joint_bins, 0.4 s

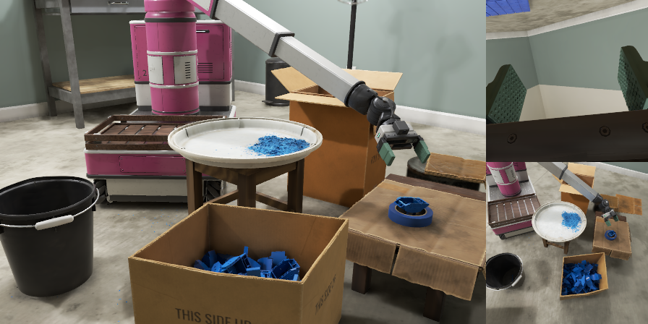R joints -46 66 306 306 -71 -29 -95, 820 804 362, 84 22 -50, -25 97 -1, 94. Camera 1946 409 733, -94 -4 -33, -4 100 -1

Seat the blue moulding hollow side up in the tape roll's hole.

done
